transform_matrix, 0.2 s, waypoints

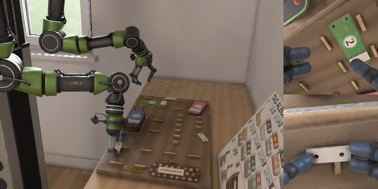R 379 -94 30, 1 22 -98, -2 98 22, 45, tips 0 -31 129, 12 31 131, -12 30 131. L 385 322 131, 1 -2 -100, 60 80 -1, 49, tips 0 33 131, 12 -33 133, -12 -32 133. Base. Camera 638 -930 583, -19 91 -37, 98 21 1
right matrix: -1.000 -0.024 0.007 0.379 -0.022 0.976 0.215 -0.094 -0.012 0.215 -0.977 0.030; gripper: 0.045; thumb: 0.000 -0.031 0.129; index: 0.012 0.031 0.131; middle: -0.012 0.030 0.131
left matrix: -0.800 0.600 0.010 0.385 0.600 0.800 -0.023 0.322 -0.022 -0.013 -1.000 0.131; gripper: 0.049; thumb: 0.000 0.033 0.131; index: 0.012 -0.033 0.133; middle: -0.012 -0.032 0.133
base: 0.000 0.000 0.000

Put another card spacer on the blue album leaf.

right matrix: -1.000 -0.024 0.006 0.378 -0.022 0.976 0.215 -0.093 -0.011 0.215 -0.977 0.029; gripper: 0.030; thumb: 0.000 -0.022 0.127; index: 0.012 0.025 0.129; middle: -0.012 0.023 0.129
left matrix: -0.987 0.159 0.005 0.380 0.159 0.987 -0.005 0.405 -0.005 -0.004 -1.000 0.132; gripper: 0.051; thumb: 0.000 0.035 0.132; index: 0.012 -0.034 0.133; middle: -0.012 -0.033 0.133
